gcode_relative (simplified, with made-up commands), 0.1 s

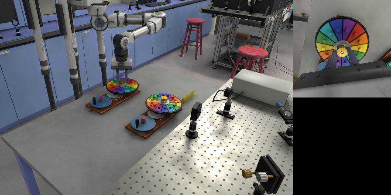R 502 -179 98, 0 0 -100, 88 48 0, 32. Base. Camera 1139 -1169 693, -37 77 -52, 89 45 2

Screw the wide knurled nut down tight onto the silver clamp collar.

G91 G1 X0.0 Y0.0 Z0.0 A0.0 B0.0 C-10.1 S26.1
